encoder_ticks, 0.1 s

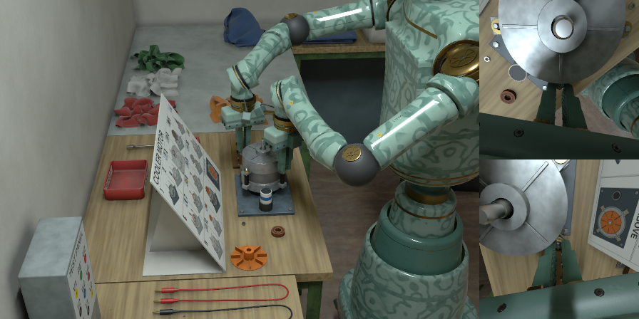R joints 85 10 -90 70 110 -100 -13, 536 -32 114, 0 1 -100, 97 25 0, 9. L joints 66 24 -71 104 107 -125 59, 435 77 114, 1 -1 -100, -84 -54 0, 10. Torso joints 328. Base. Camera 634 1358 946, -5 -84 -53, -100 7 -1
3013,2165,1023,2848,3303,907,1899,9,2795,2320,1241,3232,3261,623,2720,10,328,0,0,2048

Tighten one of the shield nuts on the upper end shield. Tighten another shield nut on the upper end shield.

3012,2164,1023,2847,3303,908,1900,0,2795,2319,1242,3232,3262,622,2717,0,328,0,0,2048
